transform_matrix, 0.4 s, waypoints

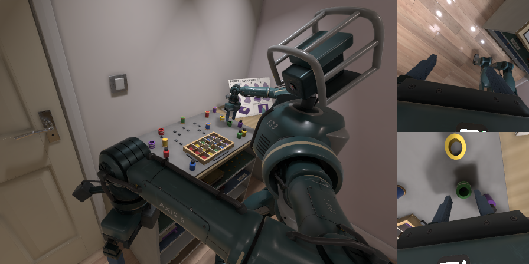R 292 -576 68, -1 1 -100, -63 -78 0, 50. L 375 450 246, 0 0 -100, 0 -100 0, 110. Base. Camera 221 643 650, 20 -84 -51, -96 -28 8
right matrix: 0.776 -0.631 -0.006 0.292 -0.631 -0.776 0.009 -0.576 -0.011 -0.003 -1.000 0.068; gripper: 0.050
left matrix: 1.000 0.000 0.000 0.375 0.000 -1.000 0.000 0.450 0.000 0.000 -1.000 0.246; gripper: 0.110
base: 0.000 0.000 0.000

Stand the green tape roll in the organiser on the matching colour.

right matrix: 0.773 -0.634 -0.007 0.292 -0.634 -0.773 0.003 -0.580 -0.007 0.002 -1.000 0.050
